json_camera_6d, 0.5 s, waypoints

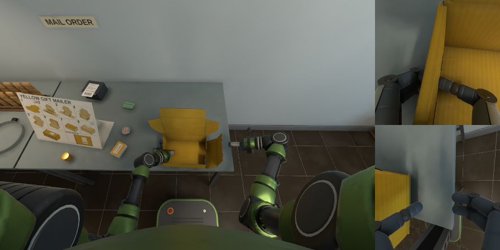R 257 119 901, -42 23 88, 91 14 40, 48, tips 0 -33 129, 12 32 130, -12 32 131. L -138 149 971, -5 -10 99, 100 2 6, 3, tips 0 7 125, 12 -12 129, -12 -12 128. Base. Head 0 60. Camera 925, 0 -50 -87
{"right": {"position": [0.257, 0.119, 0.901], "rotation": [0.033, -0.964, 0.263, 0.907, 0.140, 0.398], "gripper": 0.048, "thumb": [0.000, -0.033, 0.129], "index": [0.012, 0.032, 0.130], "middle": [-0.012, 0.032, 0.131]}, "left": {"position": [-0.138, 0.149, 0.971], "rotation": [0.026, -0.995, -0.095, 0.998, 0.021, 0.057], "gripper": 0.003, "thumb": [0.000, 0.007, 0.125], "index": [0.012, -0.012, 0.129], "middle": [-0.012, -0.012, 0.128]}, "base": [0.000, 0.000, 0.000], "head": [-0.002, 1.048]}

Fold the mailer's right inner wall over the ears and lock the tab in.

{"right": {"position": [0.252, 0.125, 0.910], "rotation": [0.021, -0.963, 0.269, 0.909, 0.130, 0.396], "gripper": 0.047, "thumb": [0.000, -0.033, 0.129], "index": [0.012, 0.032, 0.130], "middle": [-0.012, 0.031, 0.131]}, "left": {"position": [-0.137, 0.155, 0.976], "rotation": [0.025, -0.996, -0.091, 0.999, 0.021, 0.043], "gripper": 0.000, "thumb": [0.000, -0.008, 0.114], "index": [0.012, 0.004, 0.121], "middle": [-0.012, 0.003, 0.121]}, "base": [0.000, -0.001, 0.000], "head": [-0.002, 1.048]}
